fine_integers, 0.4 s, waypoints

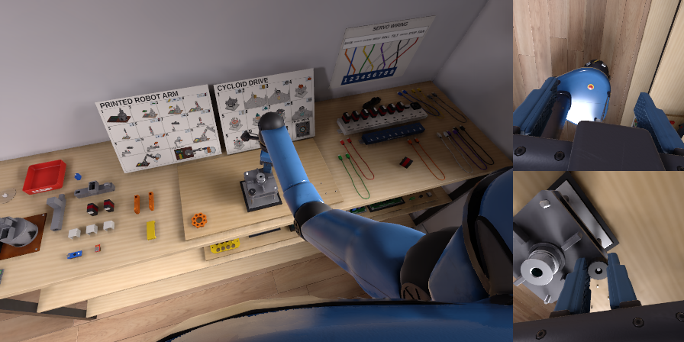R 595 -195 982, 0 0 -100, 90 -44 0, 23. L 102 548 1012, 0 1 -100, 100 -8 0, 94. Base. Head -15 57. Camera 98 -18 1758, 53 -14 -84, -26 -97 0
59507,-19471,98177,26616,16673,-15,2332,10241,54771,101225,-22997,-21330,-79,9400,0,0,0,-2586,9928

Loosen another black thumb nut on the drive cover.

59570,-19585,98251,15919,27075,-14,27,10239,54744,101256,-22996,-21330,-81,9400,7,8,0,-2581,9928
